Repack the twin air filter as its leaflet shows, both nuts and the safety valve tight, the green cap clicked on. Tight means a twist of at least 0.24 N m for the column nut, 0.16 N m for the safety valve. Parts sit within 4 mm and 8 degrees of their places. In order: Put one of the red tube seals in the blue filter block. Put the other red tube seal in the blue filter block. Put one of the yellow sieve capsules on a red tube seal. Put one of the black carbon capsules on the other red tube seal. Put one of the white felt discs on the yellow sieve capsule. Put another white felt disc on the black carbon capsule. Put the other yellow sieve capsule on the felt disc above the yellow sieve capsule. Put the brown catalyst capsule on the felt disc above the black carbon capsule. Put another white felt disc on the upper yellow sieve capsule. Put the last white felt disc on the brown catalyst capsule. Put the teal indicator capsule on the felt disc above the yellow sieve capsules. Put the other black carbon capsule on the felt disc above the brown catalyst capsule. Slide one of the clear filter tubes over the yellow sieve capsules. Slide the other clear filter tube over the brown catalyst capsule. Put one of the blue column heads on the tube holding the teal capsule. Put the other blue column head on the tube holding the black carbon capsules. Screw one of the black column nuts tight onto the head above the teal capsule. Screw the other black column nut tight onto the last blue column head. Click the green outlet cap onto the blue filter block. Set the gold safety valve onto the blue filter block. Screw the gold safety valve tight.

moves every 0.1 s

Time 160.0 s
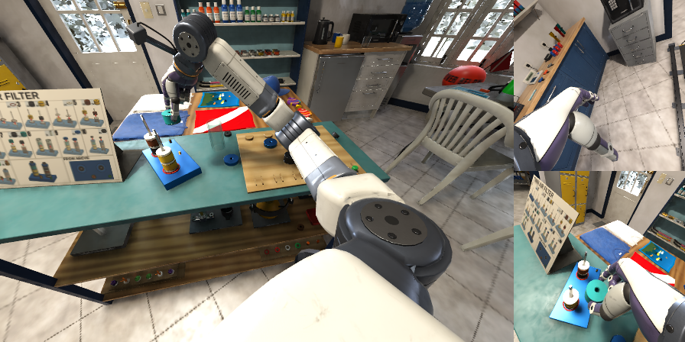C544 R435559372472593476442503582025t515519624i515574625m506545563r490542556l478542551e526567359 L358563117500600500564500577096t515512623i521394624m504394625r487393622l472396602e448547114 E457544

R466498477e470496495
R478501485e480498496
R491501494
hold
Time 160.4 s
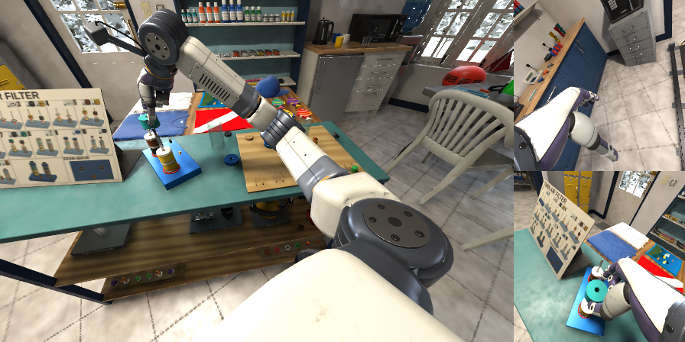C544 R425558365472593477442503582025t515519624i515574625m506545563r490542556l478542551e518565357 L359563117501600500564500577096t515512623i521394624m504394625r487393622l472396602e448547114 E457544

R501500500
hold
R500501500
R501504499501500501500
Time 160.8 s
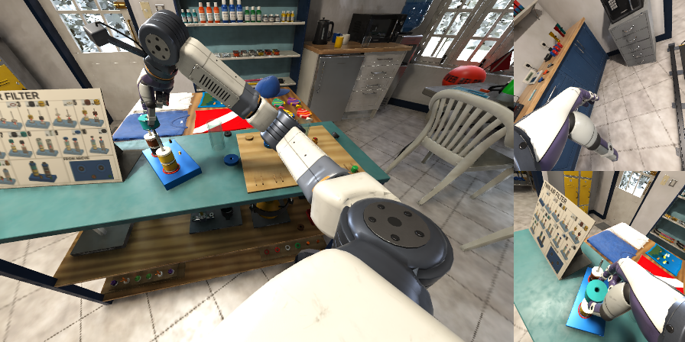C544 R425559365472593477442503582025t515519624i515574625m506545563r490542556l478542551e518565358 L359563117500600500564500577096t515512623i521394624m504394625r487393622l472396602e448547114 E457544

R502508498
R502512498501500501500
R501516499501500500500
R500525500
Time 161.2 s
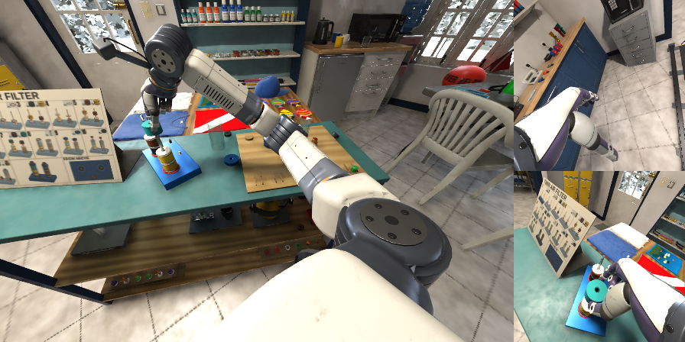C544 R425563364471593478442501582025t515519624i515574625m506545563r490542556l478542551e520569358 L358563117500600500564500577096t515512623i521394624m504394625r487393622l472396602e448547114 E457544

R500533500
R500533501
R500529500
R500521500
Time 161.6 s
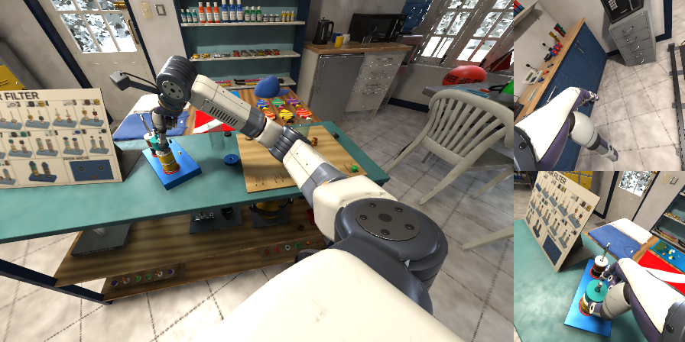C544 R425576364471593478442501582025t515519624i515574625m506545563r490542556l478542551e524576357 L358563117500600500564500577096t515512623i521394624m504394625r487393622l472396602e448547114 E457544

R500514500
R500506500
hold
hold
Rt500507499i501493499
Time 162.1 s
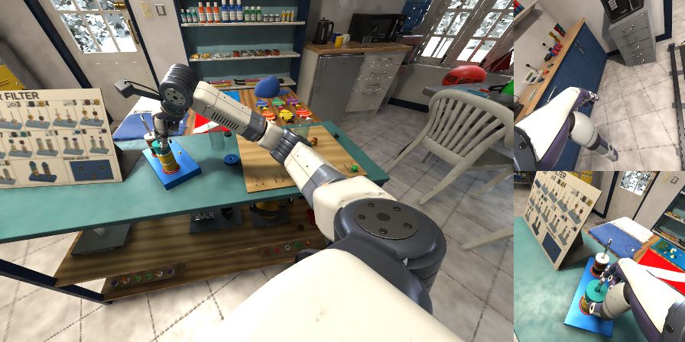C544 R425579364471593478442501582025t515519624i515574625m506545563r490542556l478542551e525578356 L358563117500600500564500577096t515512623i521394624m504394625r487393622l472396602e448547114 E457544

Rt500499500i500499500
Rt500498500i500502500
Rt500496500i500504500
Rt500493500i500508500m500499503r500499502l500499501
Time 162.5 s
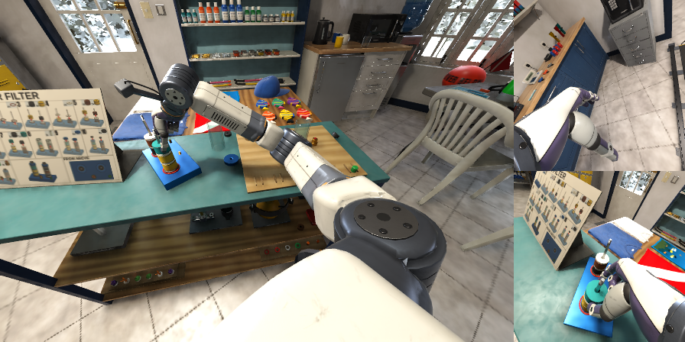C544 R425579364471593478442501582030t515516624i515578626m506545563r490542556l478542551e525578356 L358563117500600500564500577096t515512623i521394624m504394625r487393622l472396602e448547114 E457544

Rm500500506r500497503l500500503
Ri500504500m500500506r500499506l500499503
Rm500500506r500500504l501497504
R501496500m500499505r500499503l501498504
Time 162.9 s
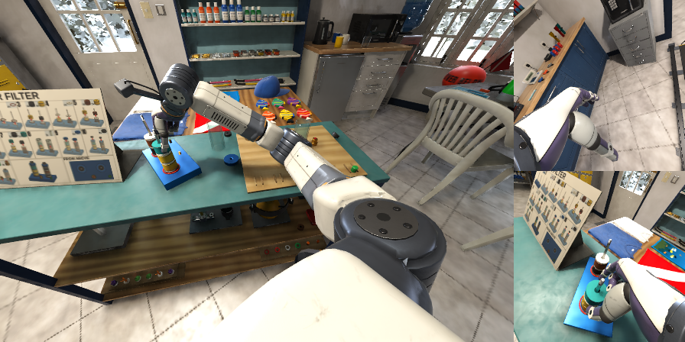C544 R425579364471593478442501582038t515510624i515583626m506544571r490540562l479539556e525578356 L358563117500600500564500577096t515512623i521394624m504394625r487393622l472396602e448547114 E457544

R502487500m500499504r500500502l501499503
R510483501500501500500r500500502
R523488502500503500500m500500501r500500502l500500502
R539498504500506499500r500500502
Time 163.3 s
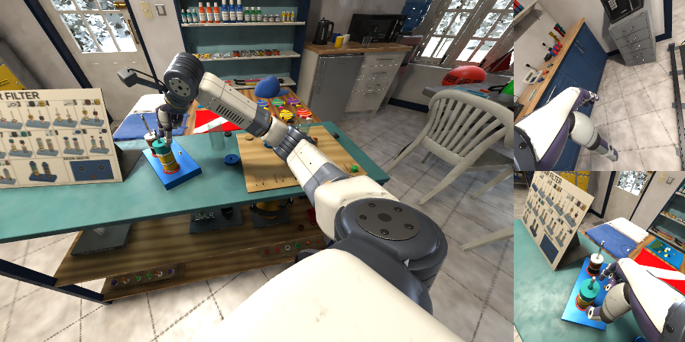C544 R430574365471593479444501583038t515510624i515583626m506543574r490540564l479539558e527576357 L359563117501600500564500577096t515512623i521394624m504394625r487393622l472396602e448547114 E457544

R550506506500507499500e546503502
R555510506500508499500e555501500
R557512506501508499500e558501496
R556512506501508499500
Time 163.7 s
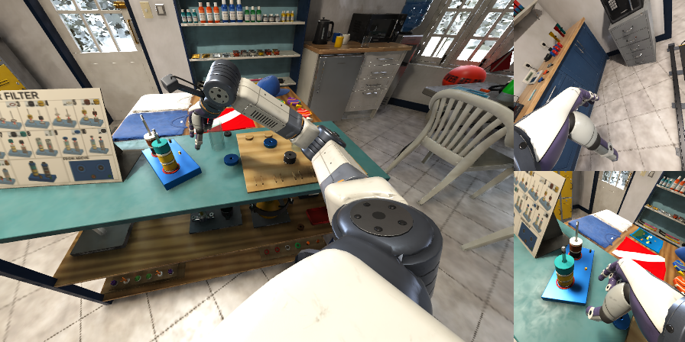C544 R454578368469594484455500589038t515510624i515583626m506543574r490540565l479539559e548577357 L358563117500600500564500577096t515512623i521394624m504394625r487393622l472396602e448547114 E457544

R556511506500507498500r500500501
R557511506500508498500
R556511506500508499500
R555512506500508499500
